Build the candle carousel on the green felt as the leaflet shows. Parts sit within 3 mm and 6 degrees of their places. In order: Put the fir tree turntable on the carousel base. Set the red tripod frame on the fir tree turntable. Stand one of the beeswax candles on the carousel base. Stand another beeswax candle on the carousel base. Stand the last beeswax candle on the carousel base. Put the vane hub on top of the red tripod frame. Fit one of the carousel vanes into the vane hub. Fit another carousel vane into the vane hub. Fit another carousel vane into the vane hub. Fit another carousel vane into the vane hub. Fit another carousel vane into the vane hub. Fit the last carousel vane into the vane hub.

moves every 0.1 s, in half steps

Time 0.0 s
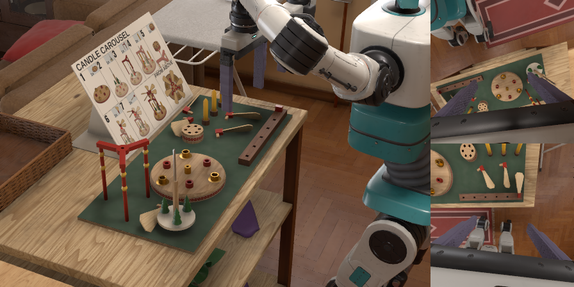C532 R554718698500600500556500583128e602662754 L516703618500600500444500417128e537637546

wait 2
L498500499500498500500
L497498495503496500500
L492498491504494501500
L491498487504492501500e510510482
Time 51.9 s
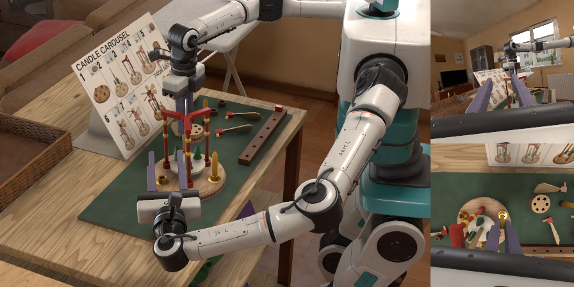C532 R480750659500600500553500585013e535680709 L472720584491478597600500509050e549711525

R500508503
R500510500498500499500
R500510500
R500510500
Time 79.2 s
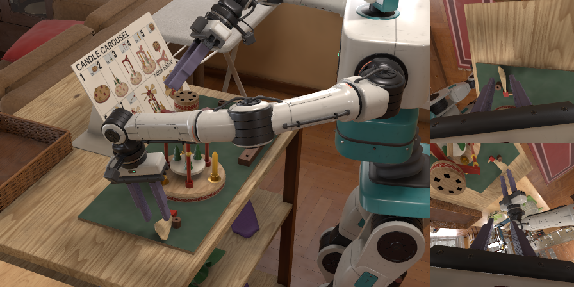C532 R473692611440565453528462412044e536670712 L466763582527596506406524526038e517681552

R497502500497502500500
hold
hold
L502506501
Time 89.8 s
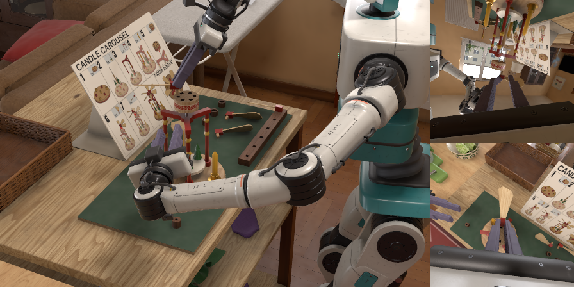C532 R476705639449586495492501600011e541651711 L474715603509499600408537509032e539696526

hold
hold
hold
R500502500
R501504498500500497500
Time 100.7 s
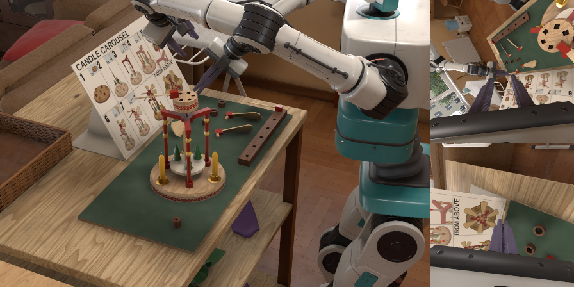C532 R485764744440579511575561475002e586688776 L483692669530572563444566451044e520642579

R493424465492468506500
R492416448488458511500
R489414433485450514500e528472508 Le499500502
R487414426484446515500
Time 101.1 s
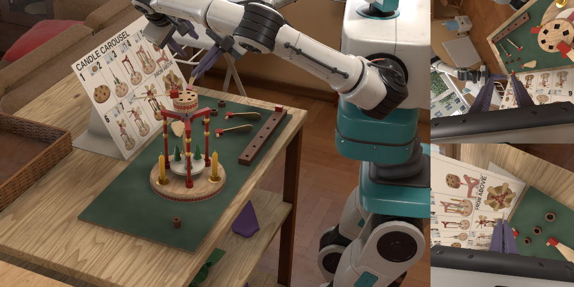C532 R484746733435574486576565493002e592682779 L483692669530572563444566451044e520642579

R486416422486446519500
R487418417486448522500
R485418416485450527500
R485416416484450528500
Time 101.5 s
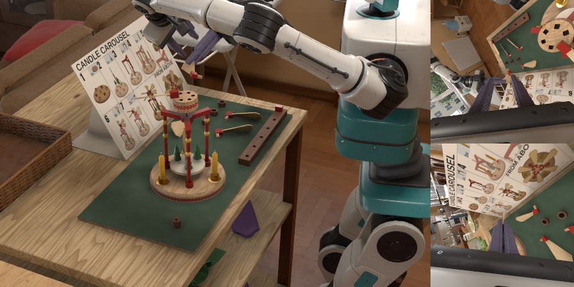C532 R480728716436561453563577513002e592681779 L483692669530572563444566451044e520642579

R484416418484450531500
R484418418483454532500
R484422423483458532500
R484428433485464529500
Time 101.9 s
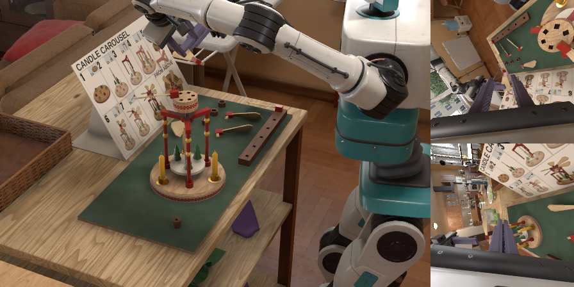C532 R477710698446539426538590520002e583687776 L483692669530572563444566451044e520642579

R483440446489474525500
R484454460491484516500
R488470477495492509500
R495484488
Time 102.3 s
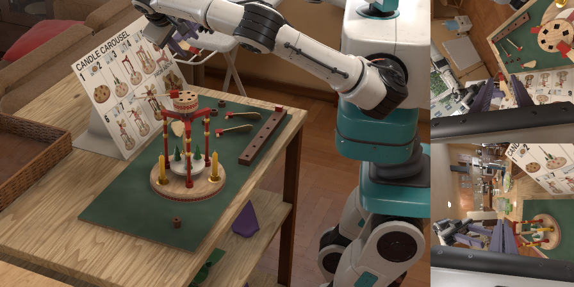C532 R473700689453527416523596518002e575691771 L483692669530572563444566451044e520642579

R498494496e496492499
Re497490500
hold
R500500500
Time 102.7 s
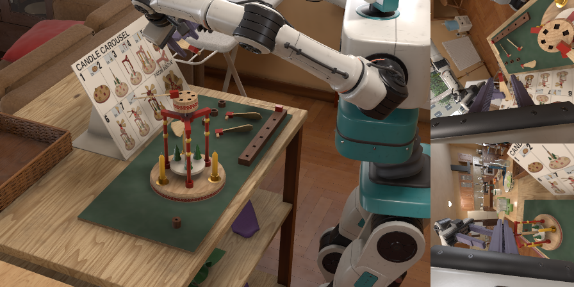C532 R473699689453527416522596518002e575690771 L483692669530572563444566451044e520642579

L502500501
L503502505500498497500
L505506512501494493500e502494510
L509514521502494491500e504490514
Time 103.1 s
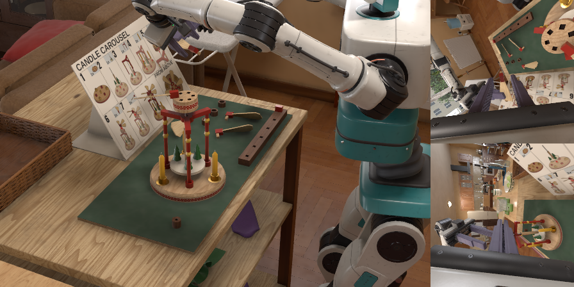C532 R473699689452527416522596518002e575690771 L483693671531571564447568450044e521642580

L512518523501494493500e501494514
L512522523501496496500e500498513
L510522522e498502511
L508516515e498502506
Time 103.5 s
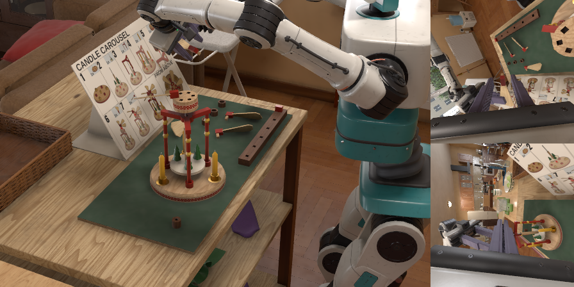C532 R473699689452527416522596518002e575690771 L486698676531569565450570449044e521641583

L505510510500500500463
L503506505
hold
hold
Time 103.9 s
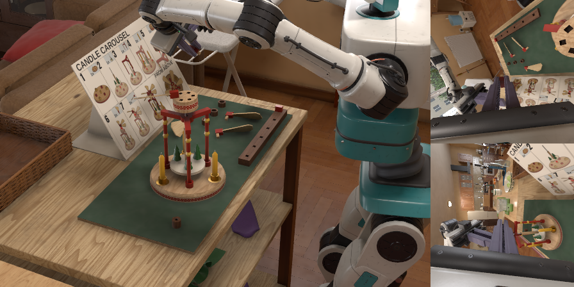C532 R473699689453527416522596518002e575690771 L486699676531569565450570449011e521642583

hold
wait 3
R498502499500500500530
hold
L500500503
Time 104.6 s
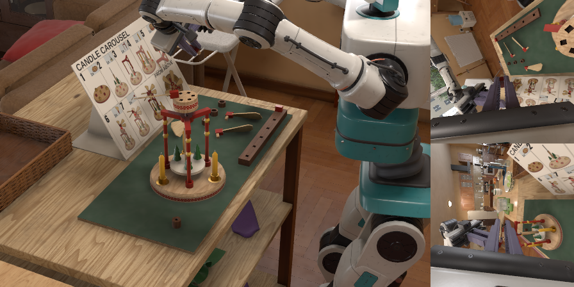C532 R473699689453527416522596518023e575690771 L486699677531569565450570449011e521641583

R500500500
hold
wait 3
L498502496
L495502490
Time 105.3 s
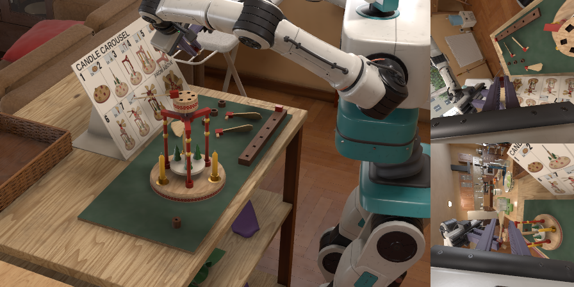C532 R473699689453527416522596518032e575690771 L486699677531569565450570449011e520642583

L490506481
L485508474
L482510466500506506500
L482510463500514513500
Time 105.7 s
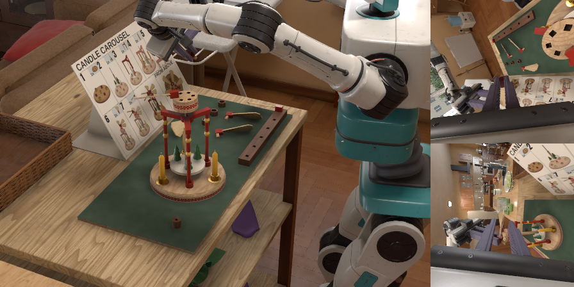C532 R473699689453527416522596518032e575690771 L483701671531570564448569450011e520643580

L483508467500524521500
L489506472501534530500
L493504475502542534500
L495500475501548535500
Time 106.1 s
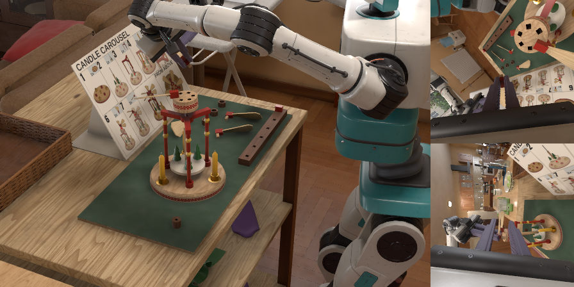C532 R473699689453527416522596518032e575690771 L481702665531575558425557466011e519645580

L498498477501550535500e495508503
L498496477501550535500
L500496476501550533500
L501494477501552530500
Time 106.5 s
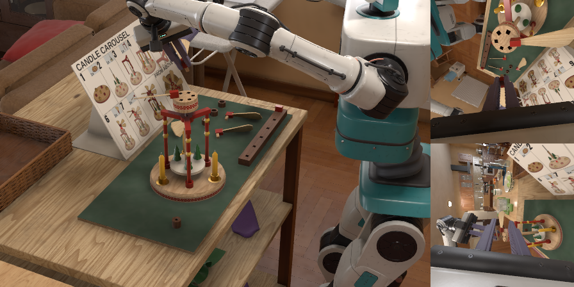C532 R473699689453527416522596518032e575690771 L480701659530583547406535500011e519645581

L501492480501552530500
L503492479502554528500
L504492477502554525500
L503492479500554524500
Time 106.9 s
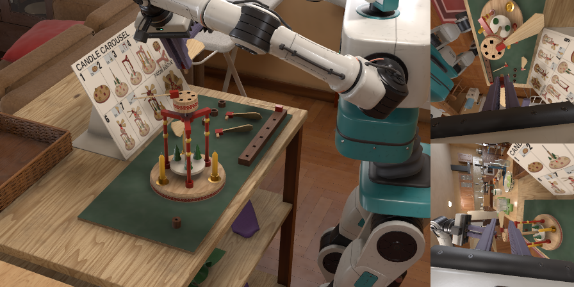C532 R473699689453527416522596518032e575690771 L481700654529589536409514539011e519644582

L503494479499556523500
L503492479500558521500
L504492477500558518500
L506494478498558517500
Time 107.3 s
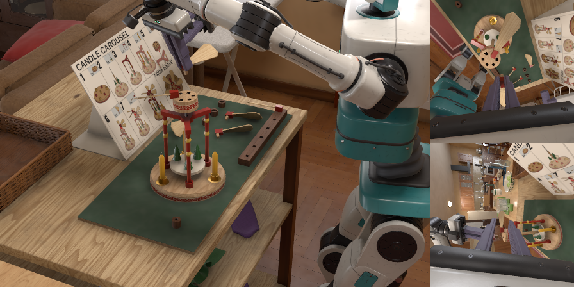C532 R473699689453527416522596518032e575690771 L481698650527593524432501574011e519643584

L506494478500558516500
L506494478500558513500
L505496476498558511500e508488509
L505498476498560511500e511484509
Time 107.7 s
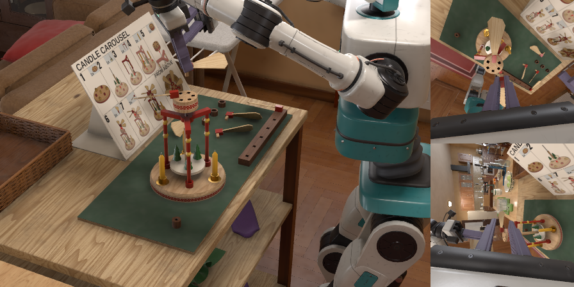C532 R473699689453527416522596518032e575690771 L482697645525596511471496596011e520642586

L507502477498560509500e506490505
L507504477498560506500
L507510480497560503500
L506512481497560503500
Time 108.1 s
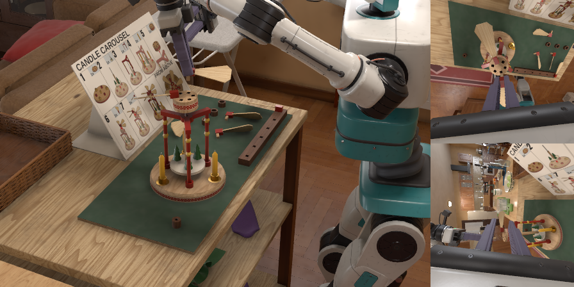C532 R473699689453527416522596518032e575690771 L484698640522598499516497599011e521641587

L505516485496560502500
L503516487496560499500
L502518489495560496500
L499520492495558496500
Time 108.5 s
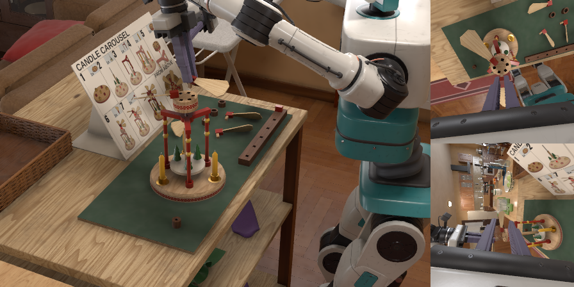C532 R473699689453527416522596518032e575690771 L484701637519597486558500581011e520643588

L500522494495550496500
L501520496495540496500
L501516496497526497500
L500512497498516499500
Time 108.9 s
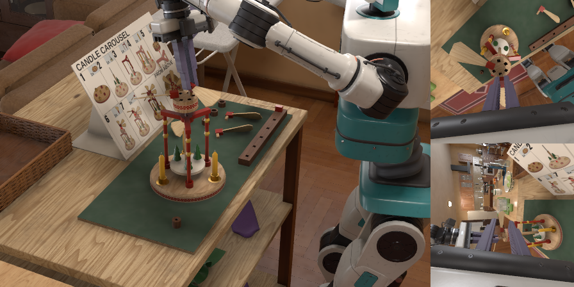C532 R473699689453527416522596518032e575690771 L485706635516596478580500560011e519645590

hold
hold
hold
L498500499
L497500497503500500500
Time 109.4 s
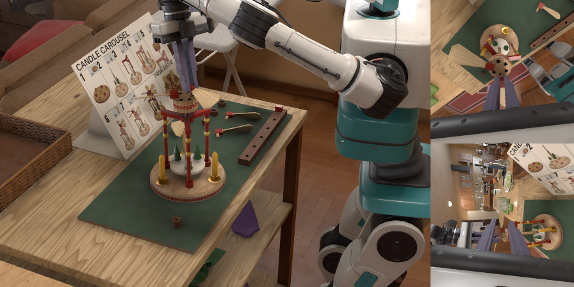C532 R473699689453527416522596518032e575690771 L484706635516596477582500557011e519645590

L496504499
L498508499502502501500
L500510500
L500508500
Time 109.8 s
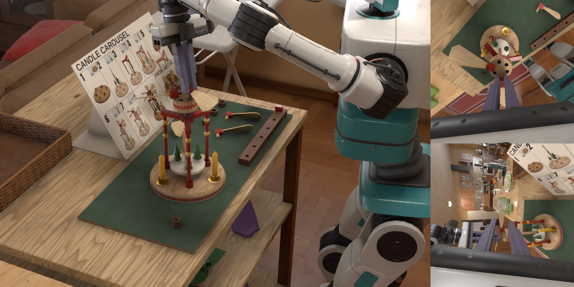C532 R473699689453527416522596518032e575690771 L484708635515597478583500556011e518645589

L498510499e502498501
L500510500
L502508501
L503510500
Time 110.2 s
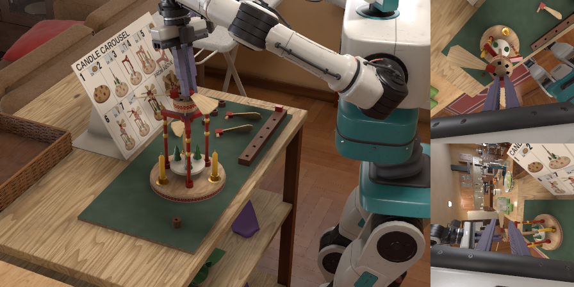C532 R473699689453527416522596518032e575690771 L484710635515597478583500556011e518645589

L501510498
L501510498
L500508500
L500504500
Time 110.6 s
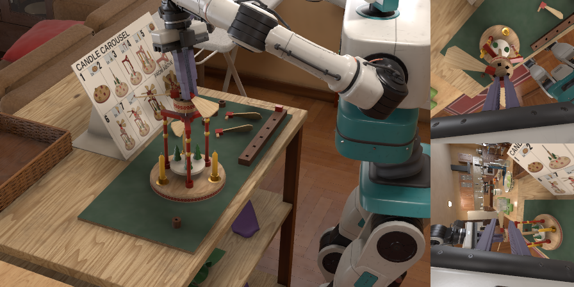C532 R473699689453527416522596518032e575690771 L484712635515597479583500556011e518646588

hold
hold
L500502500500500500513
L500500500
hold
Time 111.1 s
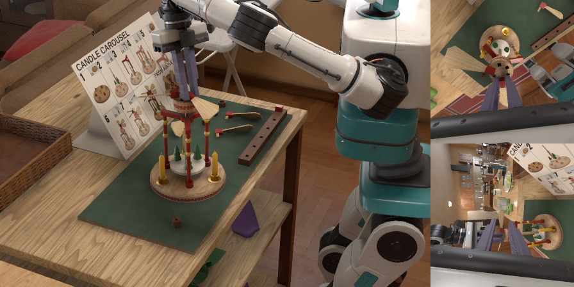C532 R473699689453527416522596518032e575690771 L484712635515597479583500556024e518646588

hold
hold
hold
hold
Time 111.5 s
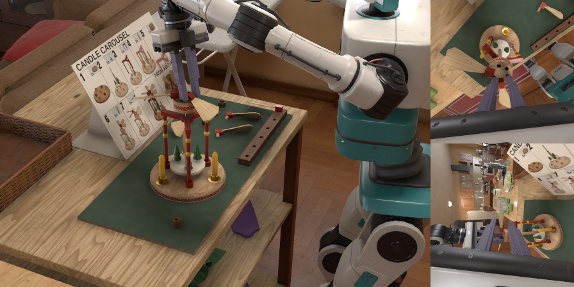C532 R473699689453527416522596518032e575690771 L484712635515597479583500556024e518646588

R506498500498502493500
R511496499495504485500
R521492500489506472500
R530488499484510460512
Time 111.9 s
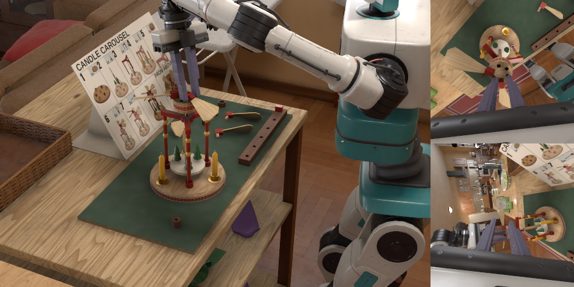C532 R477698689454529416538592512032e576688772 L484712635515597479583500556024e518646588

R537488497482514450500 L500496500
R538488499480516446500 L500490500
R541488498482516445500 L502476501500498500500
R543490500482516445500 L505464507503494500500
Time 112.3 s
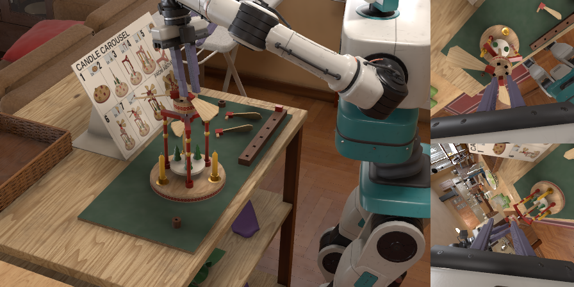C532 R485695688457536417571570493044e581681775 L484708635515597479582500557024e518645589

R543490500482518445500 L511460520507488501500
R543490500482518445500e525470508 L521468537509482502505
R543490500482520445500e528470508 L532496554511474502500
R543490500482520445500e526474507 L539524568514468502500
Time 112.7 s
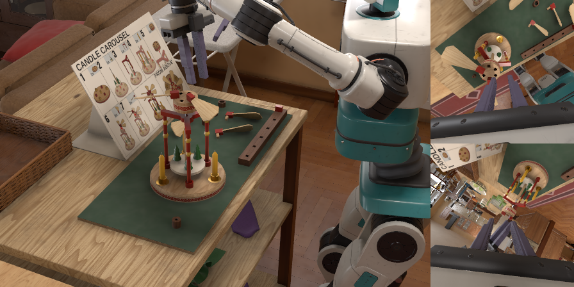C532 R495693688460542418590533473044e587675777 L490705644516598489572496570029e520643589

R541492501483522446500 L542548573517466502500
R541492498485522447500 L542562573517464499500
R543492500486522446500 L541572569518464497500
R543492500485524444500 L536576568520466496500e488518495
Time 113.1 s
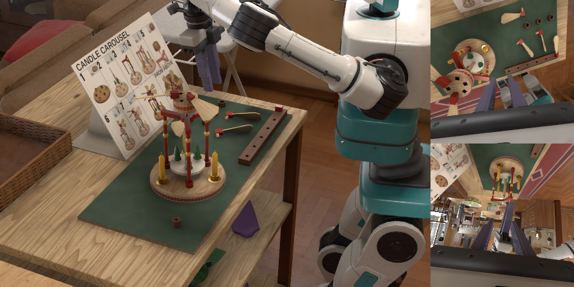C532 R504691688465548420589492456044e592671778 L499718660518598506551486585029e518646588

R541492498486526446500 L536576565518466494500
R542492497488526447500 L536578565517464493500
R544494498488526447500 L534580564517464493500
R542494497488528447500 L534580564518466492500
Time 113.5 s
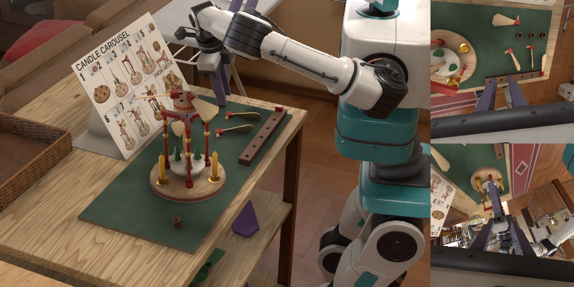C532 R513690688468553421567454442044e597668779 L507735674519596522526473593029e516651589

R542496497488528447500 L534580561518468492500
R542496497489530448500 L533580560516468490500
R544498495490530447500 L530578557515468489500
R543498493490530447500e517484499 L526574552515472489500
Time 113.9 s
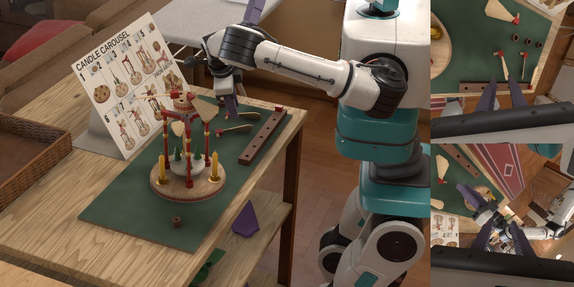C532 R522689687473559424529430435044e602666779 L514752687520591538501462592029e513659594

R542502488491532450500 L522564542512480492500
R537504485492532451500 L515552532508486497500
R533510481494528458500 L509534521
R524516478495522466500 L505520512501498498500
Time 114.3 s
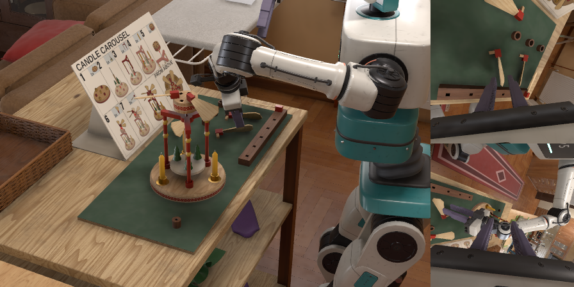C532 R530691683476563426490423437044e604664779 L517762693519588544491457590029e512666598

R514514481497512479500
R507510485499506489500 L502502501
hold
R501502498
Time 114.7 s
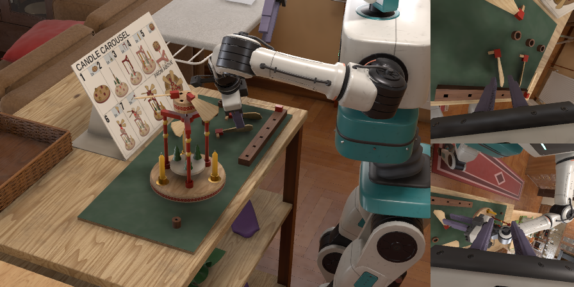C532 R532692681477564427481423439044e603662778 L517763694519588544491457590029e512667599

hold
hold
L502506501
L504512501500500503500
L508520507
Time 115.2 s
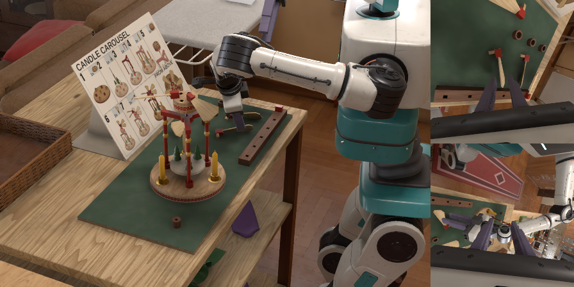C532 R532692681478564427481423439044e603662778 L518764694518588544492457590029e512667600

L508526512
L507530514
L505526512
L503518508
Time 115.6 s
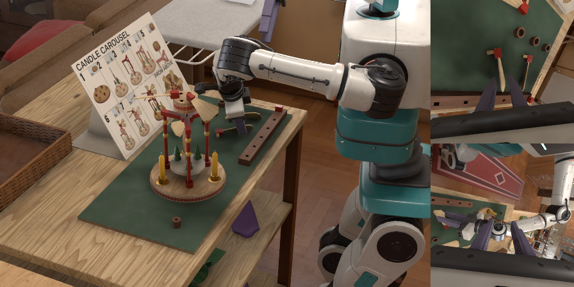C532 R532692681478564427481423439044e603662778 L520770697519588544492457590029e512671604

L503510505500500500471
L500504503
L500504503
hold
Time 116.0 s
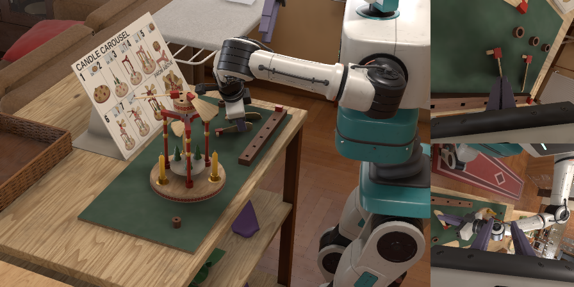C532 R532692681478564427481423439044e603662778 L520771698518588544491456590002e512672605

hold
hold
hold
L501504496499500502500
hold
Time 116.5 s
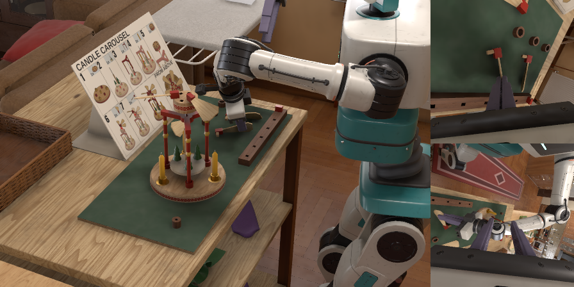C532 R532692681478564427481423439044e603662778 L520771698518587545491456589002e512671604

hold
L500500497
L500494497
L501480498
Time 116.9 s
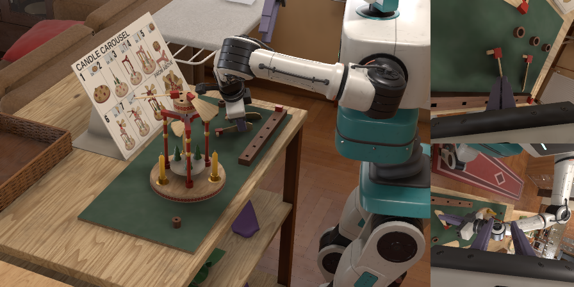C532 R532693681478564427481423439044e603663778 L520770697518588544492457590002e512671605

L501464498501502498500
L502446494506508500500
L505432485511516502500
L509420471520526501500
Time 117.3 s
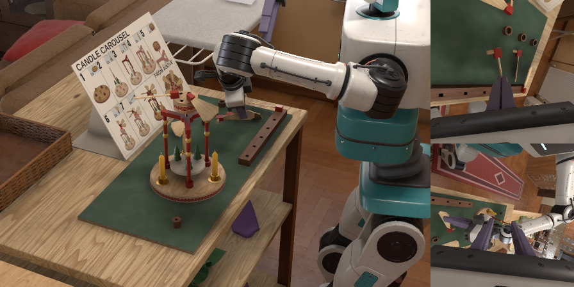C532 R532692681478564427481423439044e603662778 L521757695521585548500451587002e512666598

L514414456526534501500
L516412445530538502500
L520414438534540503500
L524416436536540504500
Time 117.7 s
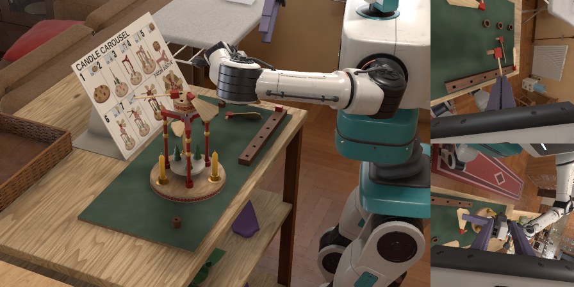C532 R532692681478564427481423439044e603663778 L524738683533574559524433570002e511669574

L526416433537538506500
L529416433539536507500
L532416435540534508500e534534408
L536418444540532508500e533530428
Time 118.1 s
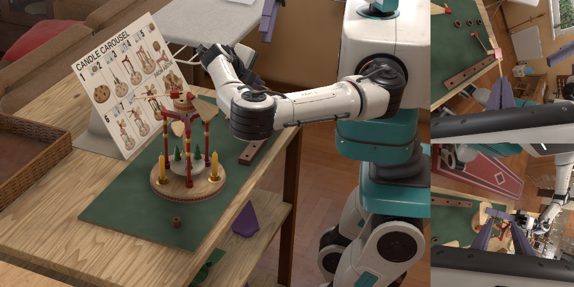C532 R532692681478564427481423439044e603662778 L530719669545558568544419540002e517677552

L538422456536528507500e529526445
L536434470529520506500e523518461
R500500500 L533450483520514504500e515504476
L524468497513508500500e506502490
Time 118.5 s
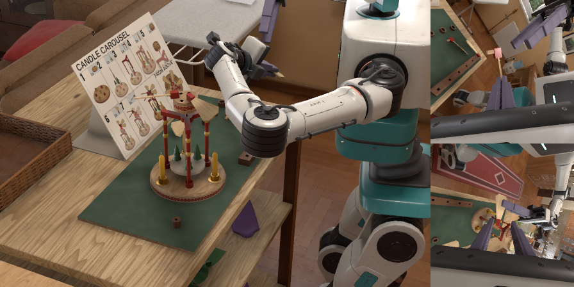C532 R532692681478564427481423439044e603662778 L538707663552547572552416517002e522680542

L514482502
hold
hold
hold
R500506497
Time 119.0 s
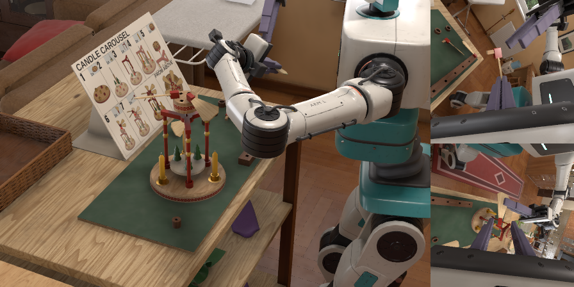C532 R532693681477564427481423439044e603662778 L539705663553545572551416516002e523680542

R498512493497502500500
R496520486
R494524482497502500500
R494524476
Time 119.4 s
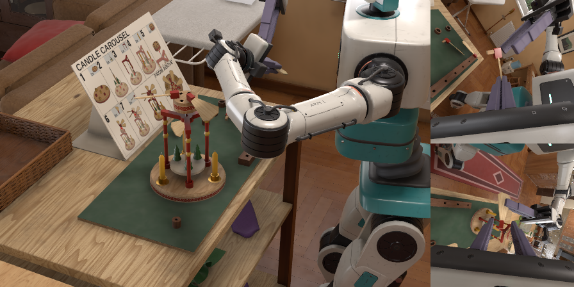C532 R531697677477563426480422440044e602663778 L539705663553545572551416516002e523680542

R494522476
R493516483
R496510489500500500464
hold
